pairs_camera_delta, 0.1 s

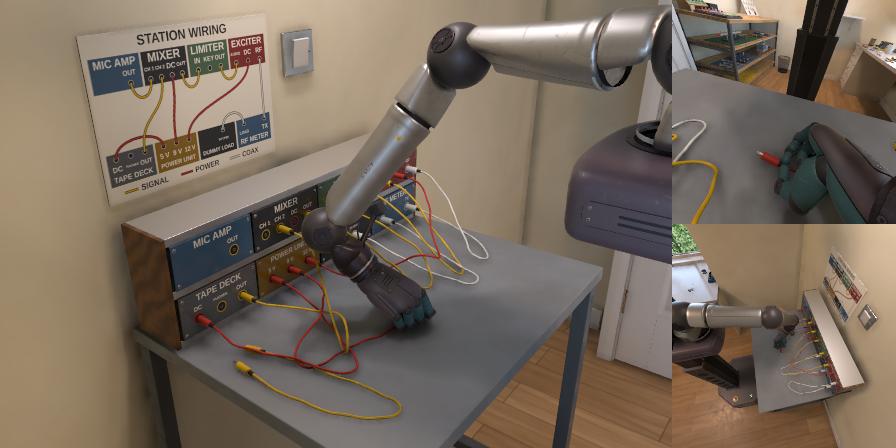R 142 167 1083, 34 67 67, 73 26 -63, 0, tips 17 38 106, 19 53 107, 7 44 65, -10 40 58, -21 40 52. Base. Camera 594, -3 -91 -41

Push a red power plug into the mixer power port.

position x=+0 y=+1 z=+0 rotation rx=+0.0 ry=+0.0 rz=-0.1 thumb thumb_x=+2 thumb_y=+13 thumb_z=-7 index index_x=+3 index_y=-12 index_z=-8 middle middle_x=+0 middle_y=+1 middle_z=-2 ring ring_x=+0 ring_y=+1 ring_z=-1 little little_x=+0 little_y=+1 little_z=-1 | base forward=+0 left=+0 turn_left=+0.0
